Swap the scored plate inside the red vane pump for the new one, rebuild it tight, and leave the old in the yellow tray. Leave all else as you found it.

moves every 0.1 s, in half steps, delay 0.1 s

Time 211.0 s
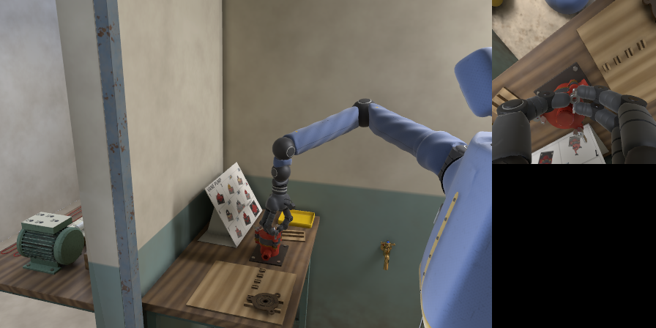C517 R537687611496600497420495441007t500483658i515513660m485512661e631569660

hold
R499504496
R499510494
R499512496
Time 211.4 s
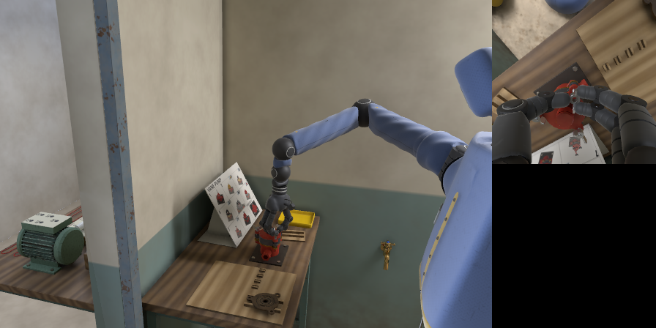C517 R537688611496600497420495441007t500483658i515513660m485512661e630569660

R500510498t500503499
R502504498
R501498496500500502500
hold
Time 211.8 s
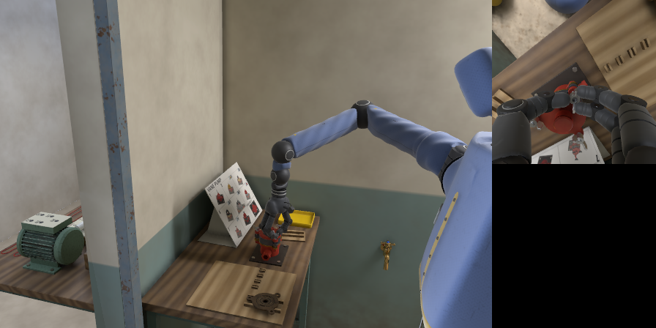C517 R537690611496600497420495441007t500482658i515513660m485511661e630570660

hold
R502504498500504500500
R502510498500508500500
R502506498500506500500
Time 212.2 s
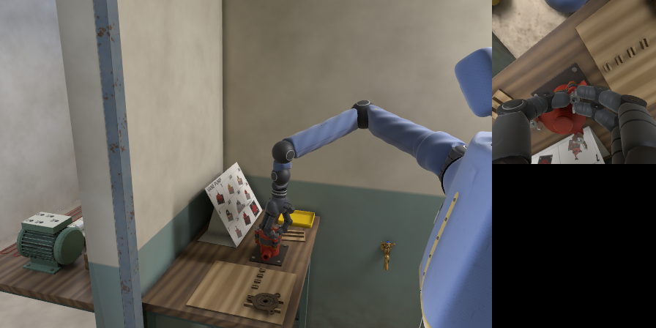C517 R537691611496600497418495442007t500482659i515512660m485511661e630571660

R501500496
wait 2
Rt500503499i500498499m500497498
Rt500501500i500499500m500499500
Rt500499500i500501500m500501500
Rt500498500i500502500m500502500
Rt500497500i500504500m500504500
Rt500496500i500505500m500505500
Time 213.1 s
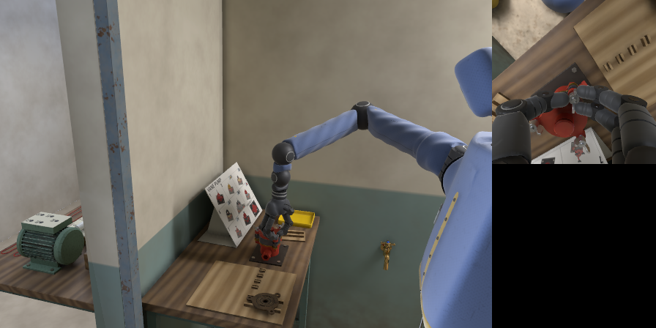C517 R537692610496600497418495444010t500480659i515514660m485513661e630572660

Rt500490500i500510500m500512500
Rt500494500
Rt500498500
hold
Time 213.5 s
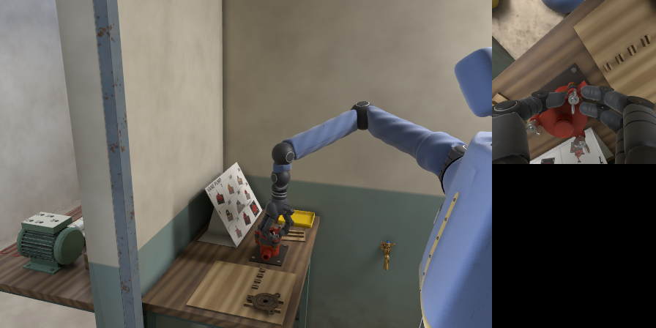C517 R537692610496600497418495444028t500472659i515523660m485523661e630572660

Rm500500499
hold
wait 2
R502486498e502492500
R502472498e504484499
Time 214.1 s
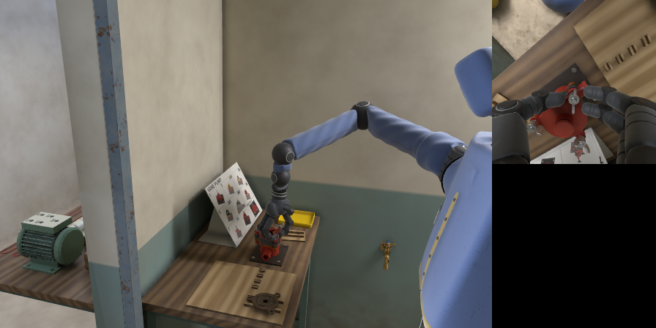C517 R537691610496600497417495444028t500474659i515524660m485524660e630571660

R502454498
R502446498
R502452498
R502466498
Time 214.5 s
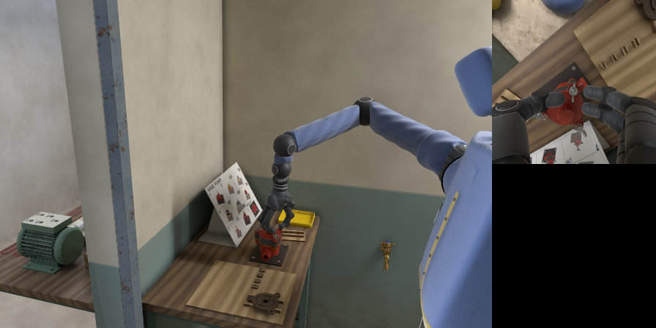C517 R537682610495600497418495444028t500474659i515524660m485524660e632566660

R500482498
hold
hold
Rt500498503i500503503m500503503
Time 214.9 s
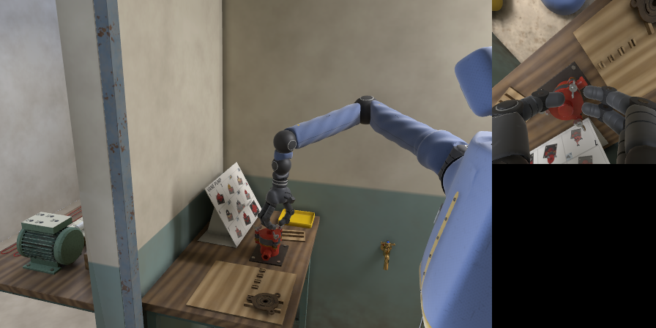C517 R537680610496600497418495444028t500474659i515524660m485524660e633566660

Rt500484513i500517513m500517513
Rt500462520i500541520m500540520
Rt500447515i500550515m500550515
Rt500457505i500542505m500543505
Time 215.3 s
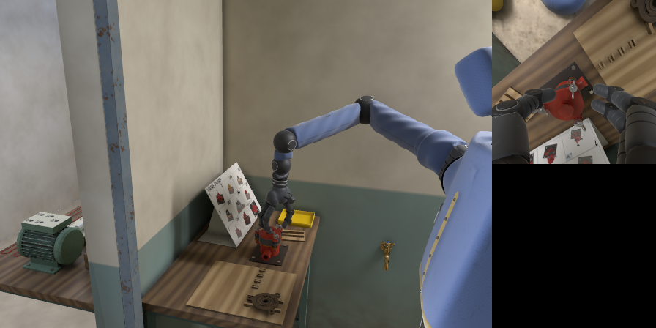C517 R537680610496600497418495444103t500437680i515562680m485562680e632565660

Rt500474498i500523499
Rt500487496i500515497m500514497
Rt500494498i500508498
Rt500497499m500505499
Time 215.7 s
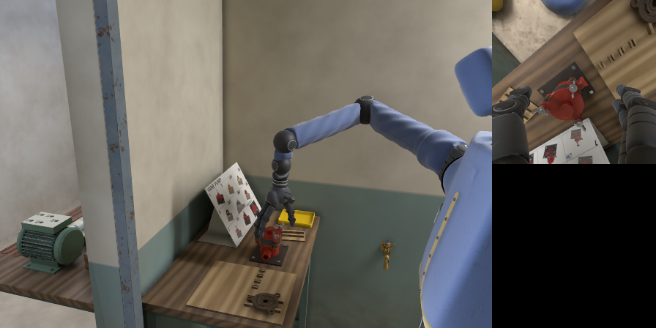C517 R537680610496600497418495444152t500409677i515589678m485588678e632565660

Rt500499500i500500499m500501500
R497494497500498500500t500512500i500491500m500490500
R491490494500492500500i500488500m500487500
R478492490502480500500t500511500i500488500m500489500
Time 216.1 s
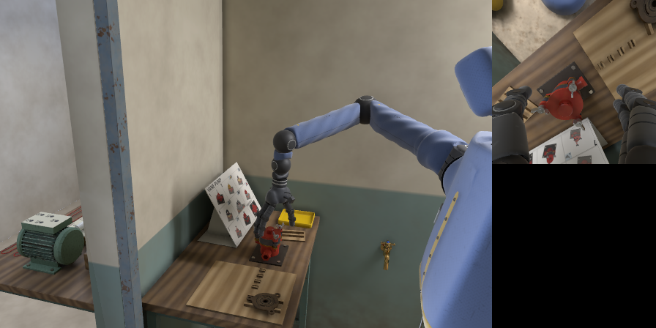C517 R536679610496600497419495441140t500418677i515581678m485581678e632565660

R458496486503464497500t500508500i500489500m500489500e451484480
R441498484505450497500t500506500i500490500m500490500
R426496481505438497500t500505500i500496500m500496500
R430500480503440497500t500504500i500501500m500501500
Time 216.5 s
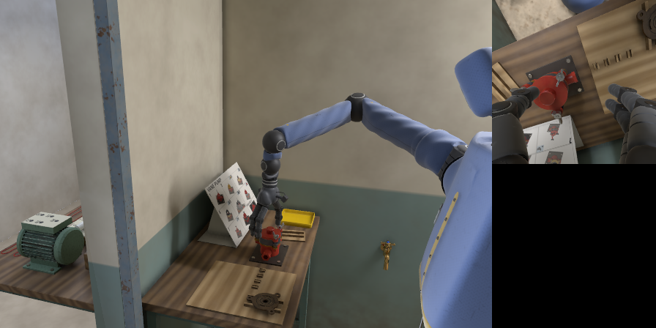C517 R523679607499600499446498416120t500427677i515570678m485570678e617561653

R443506483504452499500t500505501i500493500m500493500
R463514488502466500500t500499500i500498500m500498500e456498477
R480522492502480500500t500501500i500498500m500498500
R491524496502490502500t500515500i500490501m500490501
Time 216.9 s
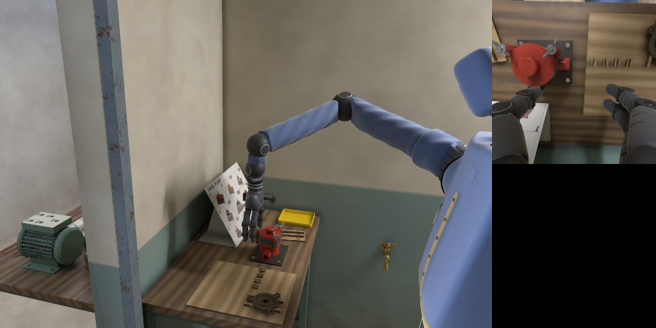C517 R514683605501600500471500404116t500429678i515567678m485567678e606560648

R497522497t500502499i500501500m500501500
R500512498t500505500i500496500m500496500
Rt500493499i500506499m500506499
hold
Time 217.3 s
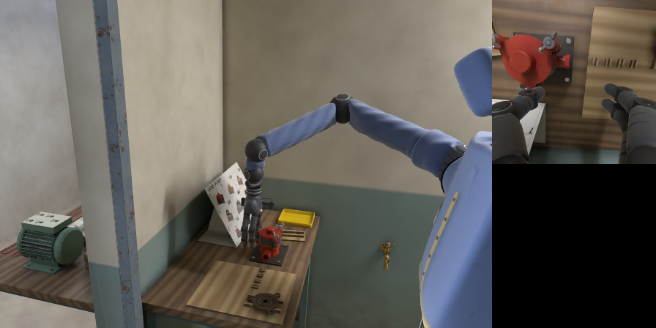C517 R513686605500600500473500404106t500435677i515564679m485564679e605562648

R503496495500500500500
hold
R490498502
R473498508
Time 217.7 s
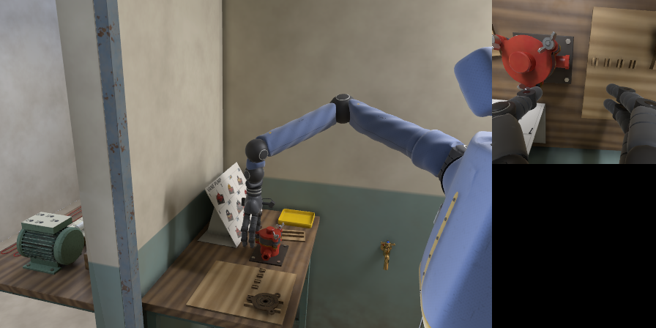C517 R512686606500600500473500404114t500431677i515568678m485568678e604563647

R471496525
R481496545
R509496551e521504514
R540496543e542500524
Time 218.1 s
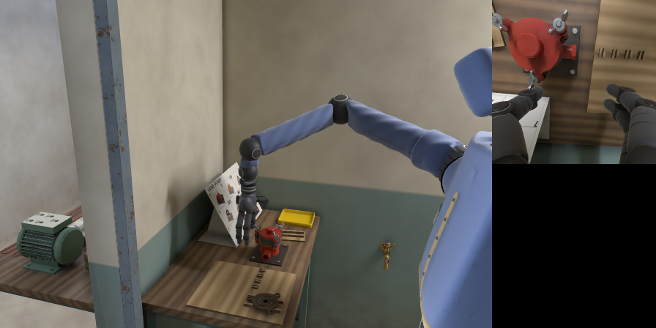C517 R509687614500600500473500404112t500434677i515568678m485568678e605563648

R556496515t500496499e544504525
R559498481t500495499e537504521
R539498451e507504505
R505498436e477502489
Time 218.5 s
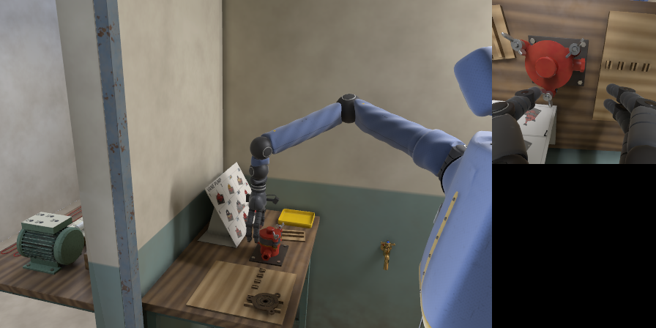C517 R519686612500600500473500404119t500427676i515568678m485568678e612563652

R470498445
R446498469t500504501
R444498504t500505501
R457496538t500505501
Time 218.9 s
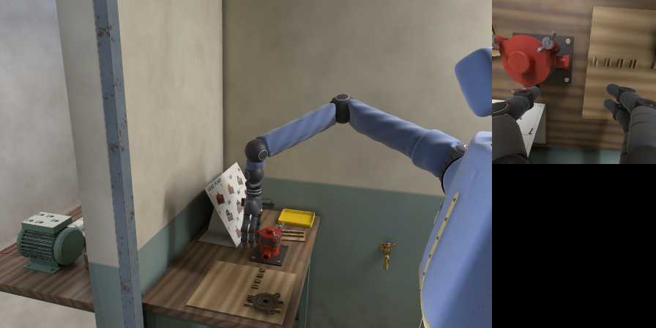C517 R510687606501600501472501404115t500430676i515568678m485568678e603563646

R489496555
R524496556e535500521
R548496533e547500527
R561496499t500496499e546500525
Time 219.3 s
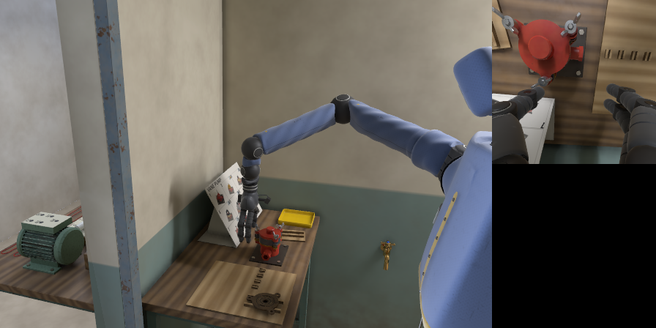C517 R512687616500600500473500404111t500435677i515568678m485568678e609563650

R553498468t500495499
R529498443
R491498439
R459498451t500502501
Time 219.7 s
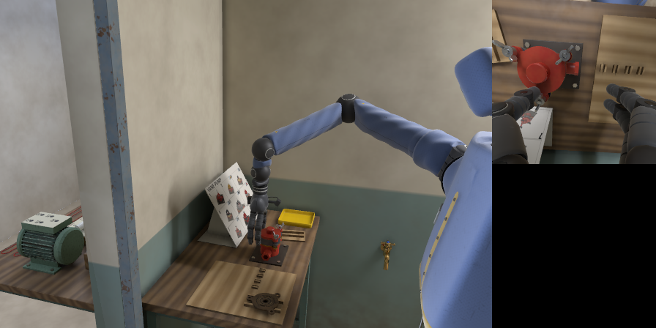C517 R518687607500600501473501404119t500427676i515568678m485568678e609563650

R445498483t500504501
R446498518e467500480
R469496546t500503500
R500494559
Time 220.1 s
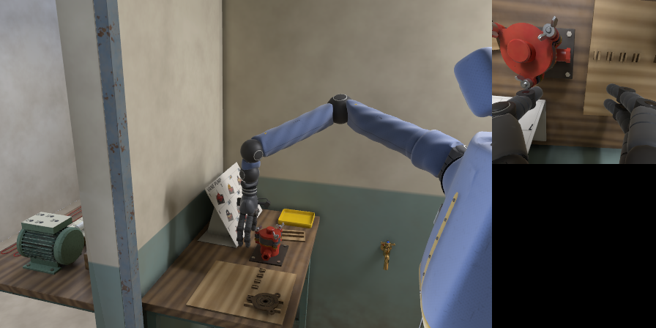C517 R508687610501600500473500404112t500433677i515568678m485568678e602562646

R535498548t500498500
R558498522t500496500
R559498487t500495500
R546498455t500496500
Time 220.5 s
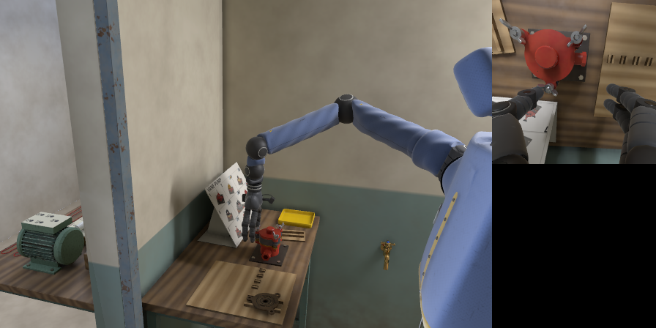C517 R517687615500600500473500404115t500430677i515568678m485568678e612563651

R516498439e486498493
R479498441
R453498463t500503500
R440498496t500504500
